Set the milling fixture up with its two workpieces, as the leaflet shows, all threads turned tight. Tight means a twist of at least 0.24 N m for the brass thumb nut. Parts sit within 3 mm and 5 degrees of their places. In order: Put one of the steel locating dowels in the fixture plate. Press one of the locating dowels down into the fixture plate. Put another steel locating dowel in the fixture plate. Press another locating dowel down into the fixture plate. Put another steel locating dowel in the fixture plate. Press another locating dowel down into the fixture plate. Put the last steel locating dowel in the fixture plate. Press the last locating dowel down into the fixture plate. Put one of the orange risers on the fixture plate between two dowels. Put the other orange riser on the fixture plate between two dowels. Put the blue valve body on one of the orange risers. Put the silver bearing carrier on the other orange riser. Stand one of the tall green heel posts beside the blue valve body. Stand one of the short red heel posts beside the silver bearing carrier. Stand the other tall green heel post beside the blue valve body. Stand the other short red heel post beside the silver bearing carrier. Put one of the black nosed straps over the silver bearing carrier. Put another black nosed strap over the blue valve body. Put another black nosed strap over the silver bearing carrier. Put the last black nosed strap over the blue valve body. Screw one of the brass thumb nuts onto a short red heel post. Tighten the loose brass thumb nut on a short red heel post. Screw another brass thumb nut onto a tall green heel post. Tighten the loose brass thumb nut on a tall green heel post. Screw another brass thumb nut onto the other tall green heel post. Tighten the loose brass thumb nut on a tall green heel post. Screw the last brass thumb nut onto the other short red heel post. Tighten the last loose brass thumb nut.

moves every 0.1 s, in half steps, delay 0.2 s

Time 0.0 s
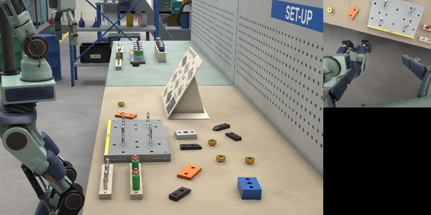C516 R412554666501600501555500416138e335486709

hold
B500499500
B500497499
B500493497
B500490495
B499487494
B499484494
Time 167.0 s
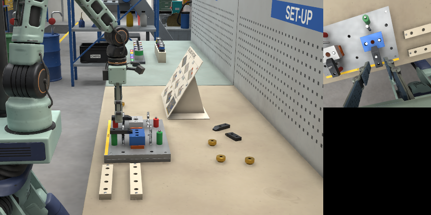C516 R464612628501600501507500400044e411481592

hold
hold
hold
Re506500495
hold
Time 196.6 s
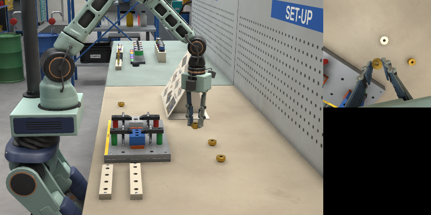C516 R534623641502600501584499445030e463497646

R426480558501466502500
R429480559501466502500e444474505
R426480558501466502500
R424480559498466501500
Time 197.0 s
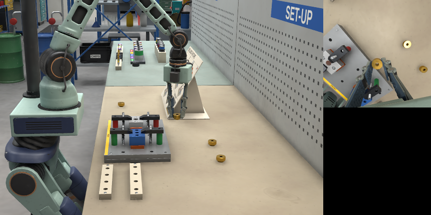C516 R515618656501600501596499473030e450489646

R428482557500468500500
R432486553501474502500
R442496546501482502500
R458512534
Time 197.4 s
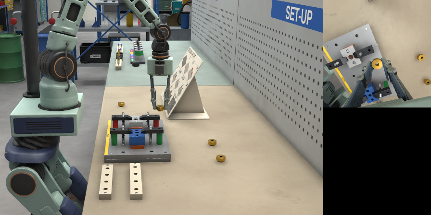C516 R499614669501600501600499498030e438484646

R477524518501498502500
R490520507
hold
R500498500500500500500
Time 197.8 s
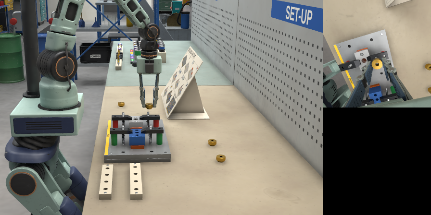C516 R489616677500600501600500506030e435483647

hold
hold
R501504502
R501508502
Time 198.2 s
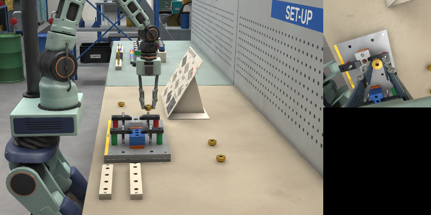C516 R489617677500600501600500507030e435483647

R500510500
R499508498
R500508500
R500508500
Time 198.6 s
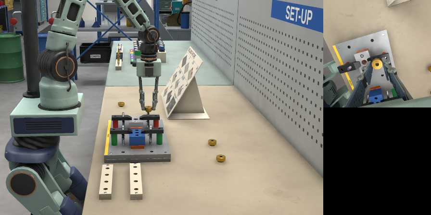C516 R489618677500600501600500507030e436484648

R500508500
R500508500
R500508500
R500508500
